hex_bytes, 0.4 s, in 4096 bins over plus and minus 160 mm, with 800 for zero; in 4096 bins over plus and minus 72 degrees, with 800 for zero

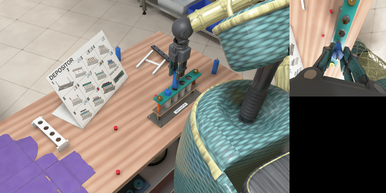R 159 862 982, 0 100 1, 71 1 -71, 27. Base. Camera 1106, 1 72 69, 100 -2 0

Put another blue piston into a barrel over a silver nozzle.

803806979800800800FFF800800800
